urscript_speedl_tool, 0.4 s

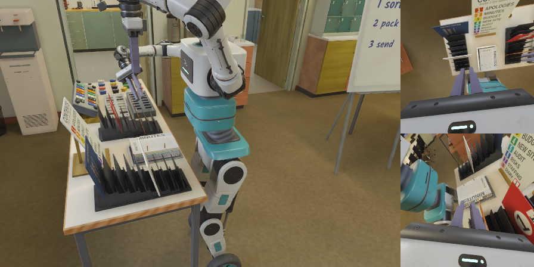R -289 517 1294, 43 67 -61, -84 54 0, 18. L -214 273 939, 0 100 -1, -35 0 94, 14. Base. Camera 1540, 1 49 87, 100 -3 0

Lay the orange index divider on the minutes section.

speedl(in_tool([-0.071, 0.099, -0.149, -0.16, -0.50, -0.51]), a=5) # right
rq_move(218) # right
speedl(in_tool([0.000, 0.000, 0.000, 0.00, 0.00, 0.00]), a=5) # left
rq_move(228) # left
set_base([0.000, 0.000, 0.000])
